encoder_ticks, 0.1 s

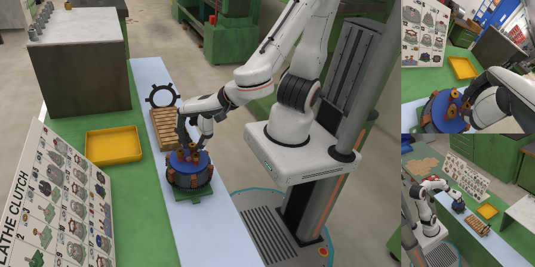R joints -32 -11 137 -69 70 93, 448 69 976, 6 -5 -100, 62 -78 7, 16, tips 22 47 177, 33 83 177, 9 86 178, -14 57 88, -30 56 80. Torso joints 488. Base. Camera 643 704 1498, -26 -77 -59, -95 30 4
1682,1918,3607,1268,2847,3103,16,22,47,177,33,83,177,9,86,178,-14,57,88,-30,56,80,488,0,0,2048

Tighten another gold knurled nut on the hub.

1674,2041,3485,1289,3048,3200,0,22,60,173,33,79,176,9,80,175,-14,58,86,-30,57,79,489,0,0,2048
